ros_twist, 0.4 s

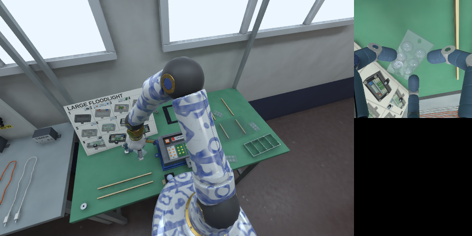R 421 218 895, 3 15 -99, -64 76 10, 47, tips 0 -34 135, 25 16 134, -26 16 134. Base. Camera 13 129 1605, 61 -19 -77, -29 -96 0

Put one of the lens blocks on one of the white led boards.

twist: {linear: {x: -0.039, y: -0.255, z: 0.050}, angular: {x: 0.17, y: 0.19, z: -1.00}}
gripper: {position: 0.032}
thumb: {thumb_x: 0.000, thumb_y: 0.000, thumb_z: 0.000}
index: {index_x: 0.000, index_y: 0.000, index_z: 0.000}
middle: {middle_x: 0.000, middle_y: 0.000, middle_z: 0.000}
cmd_vel: {linear: {x: 0.000, y: 0.000}, angular: {z: 0.000}}
